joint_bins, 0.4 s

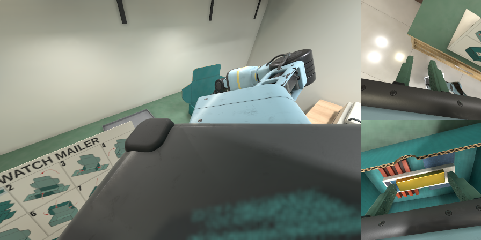R joints 83 126 -105 89 106 -45 -1, 70 -774 926, 16 -15 -98, 67 74 -1, 100. L joints 114 65 -92 130 80 -74 -135, 433 242 1080, 39 -16 -91, -38 -93 0, 30. Torso joints 485. Base. Head -73 41. Camera 80 -80 1416, 22 -72 -66, -96 -29 0

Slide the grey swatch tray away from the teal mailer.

113 154 174 150 136 93 116 197 128 128 128 128 128 128 128 70 128 128 128 128 128 128
